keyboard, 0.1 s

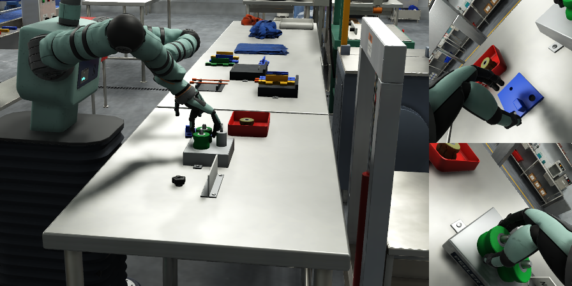R -26 537 1769, 0 100 0, 100 0 1, 45, tips 11 11 105, 20 68 106, 5 68 106. L -79 530 1973, 0 100 0, -100 0 -4, 59, tips 13 -3 105, 20 -75 106, 5 -75 106. Base. Camera 603, 0 31 95, 100 -1 0

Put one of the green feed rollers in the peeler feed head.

R> r10 z8 thumb 0 -5 0 index 0 4 0 middle 0 4 0 L> x1
